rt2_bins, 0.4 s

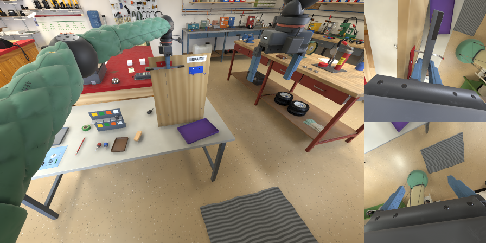R 552 -327 642, 0 0 -100, 0 -100 0, 110. L 1040 -16 513, 0 0 -100, -99 -12 0, 17. Camera 150 -13 826, 76 -8 -65, -10 -99 0

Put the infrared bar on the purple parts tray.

0 128 128 128 128 128 128 0 124 127 143 128 128 128 254
